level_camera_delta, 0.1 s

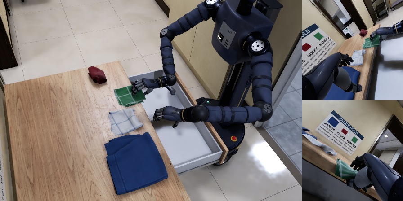R -3 1240 1162, -73 62 -30, -57 -79 -24, 38, tips 15 20 124, 21 74 126, 4 72 126, -12 72 121, -27 75 109. L 143 1113 880, -23 97 12, 86 26 -45, 80, tips 15 1 124, 21 -94 125, 4 -94 126, -12 -95 121, -27 -94 107. Base. Camera 2046, 5 74 67, 100 -6 0

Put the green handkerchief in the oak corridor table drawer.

R502498501500500500494t500502500i500495500m500497500r500499500l500498500 L500500500500500500499t500500500m500500500r500501500l500498500 B500500500
